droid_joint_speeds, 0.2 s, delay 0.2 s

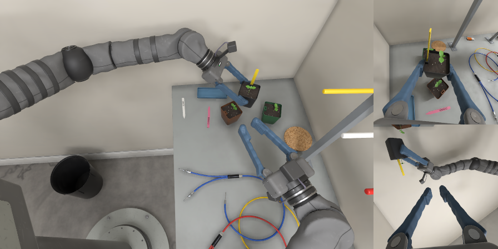R joints 48 27 -33 73 149 -78 128, 641 -52 281, 8 100 2, -100 8 0, 22. L joints 67 28 -63 60 -98 55 -54, 781 96 151, 46 -66 -59, -82 -58 1, 57. Camera 387 -190 773, 23 42 -88, 84 -55 -4

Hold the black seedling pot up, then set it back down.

[0.00, 0.00, 0.00, 0.00, 0.00, 0.00, 0.00, 0.82, 0.08, -0.31, -0.10, -0.50, -0.52, -0.41, 0.92, 0.62]
